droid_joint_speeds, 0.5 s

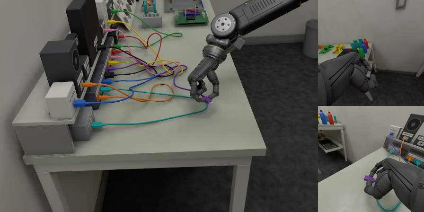R joints -52 41 31 94 108 -43 -37, 248 -460 836, 6 49 -87, 99 -13 -1, 3, tips 15 28 90, 17 48 92, 5 37 52, -8 35 47, -18 35 43. L joints 132 12 146 127 -70 -59 -120, 420 304 1042, 4 -50 -87, -100 -9 1, 4, tips 15 -27 91, 15 -51 92, 6 -36 62, -8 -34 56, -18 -33 50. Torso joints 822. Base. Camera 630 117 1317, -32 -75 -58, -90 43 -6

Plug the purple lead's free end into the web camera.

[0.12, -0.33, 0.35, 0.49, -1.48, 0.05, 1.95, 1.00, 0.004, 0.018, -0.013, 0.005, -0.016, -0.014, 0.000, 0.000, 0.000, -0.002, 0.004, -0.001, 0.000, 0.000, 0.000, -0.01, 0.00, 0.00, 0.00, 0.00, 0.00, 0.00, 0.95, 0.000, 0.000, 0.000, 0.000, 0.000, 0.000, 0.000, 0.000, 0.000, 0.000, 0.000, 0.000, 0.000, 0.000, 0.000, 0.001, 0.000, 0.000, 0.000]
